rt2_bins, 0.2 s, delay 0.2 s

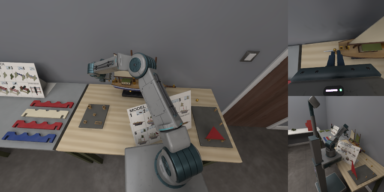R 702 338 194, 56 -12 -82, -22 -98 -1, 7. Base. Head -7 51. Camera -1 140 801, 62 -8 -78, -13 -99 0

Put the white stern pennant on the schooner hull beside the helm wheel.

0 130 125 123 128 128 128 255 128 128 128 128 128
